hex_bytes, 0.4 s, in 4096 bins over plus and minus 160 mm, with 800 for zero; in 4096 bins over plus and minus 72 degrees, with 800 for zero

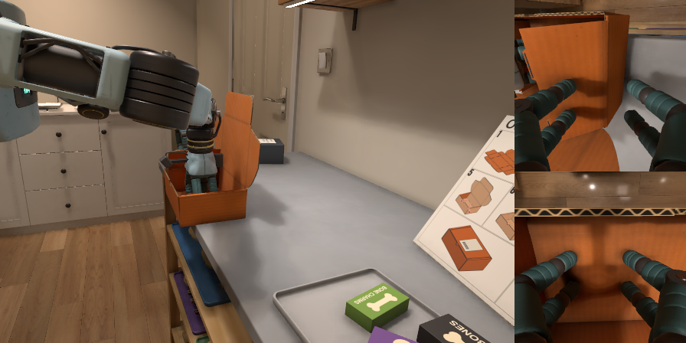R -127 316 788, -1 100 3, -38 -4 92, 44, tips 19 -30 131, 19 30 131, -19 30 131, -19 -30 131. L -174 228 943, 27 87 -40, -30 47 83, 49, tips 18 34 131, 19 -31 131, -19 -34 131, -19 35 131. Base. Camera 335, 1 28 96, 100 -3 0

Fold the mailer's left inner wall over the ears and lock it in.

80080080080080080095F8008008008008008008008008008008008008417EC9826CB7FC7F79E18007BE8008008608068008448008007BC801800800800
